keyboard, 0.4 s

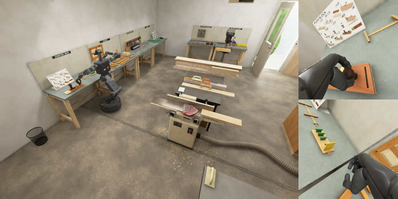R -1128 1223 3259, 0 100 -1, -100 0 -5, 6, tips 18 32 106, 18 62 108, 6 43 74, -10 40 66, -22 39 59. L -1418 1346 2392, 0 100 1, 99 1 -15, 33, tips 15 -23 124, 24 -69 125, 6 -73 125, -10 -40 60, -21 -39 55. Base. Camera 2289, -1 59 80, 100 1 0

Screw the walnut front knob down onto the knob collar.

R> x1 L> w1 e6 x15 thumb 0 -1 0 ring 0 -1 -1 little 0 -1 -1
